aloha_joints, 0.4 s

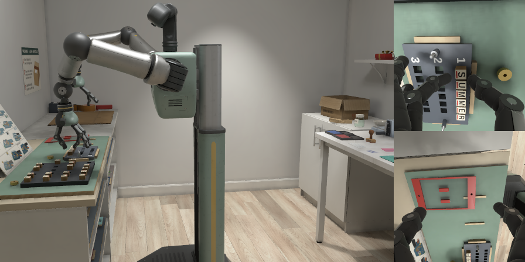R joints 144 49 -147 99 -75 30 -54, 511 -411 202, -1 -1 -100, -100 -1 1, 100, tips 0 -59 145, 23 101 130, 0 58 147, -23 102 129. L joints 110 14 -115 100 -68 19 -10, 490 39 77, -6 0 -100, 99 -9 -6, 22, tips 0 21 144, 23 -78 145, 0 -19 146, -23 -78 145. Torso joints 659. Base. Camera 216 1772 454, -15 -97 -19, -99 16 0
[1.928, 0.238, -2.002, 1.750, -1.181, 0.333, -0.169, 0.18, 0.000, 0.021, 0.144, 0.023, -0.078, 0.145, 0.000, -0.019, 0.146, -0.023, -0.078, 0.145, 2.520, 0.862, -2.557, 1.730, -1.311, 0.519, -0.940, 0.79, 0.000, -0.059, 0.145, 0.023, 0.101, 0.130, 0.000, 0.058, 0.147, -0.023, 0.102, 0.129, 0.659, 0.000, 0.000, 0.000]

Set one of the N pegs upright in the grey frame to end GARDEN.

[1.999, 0.278, -2.045, 1.815, -1.158, 0.365, -0.450, 0.19, 0.000, 0.021, 0.145, 0.023, -0.100, 0.131, 0.000, -0.020, 0.146, -0.023, -0.100, 0.131, 2.520, 0.862, -2.558, 1.730, -1.311, 0.519, -0.940, 0.79, 0.000, -0.060, 0.145, 0.023, 0.103, 0.129, 0.000, 0.059, 0.147, -0.023, 0.102, 0.129, 0.659, 0.000, 0.000, 0.000]
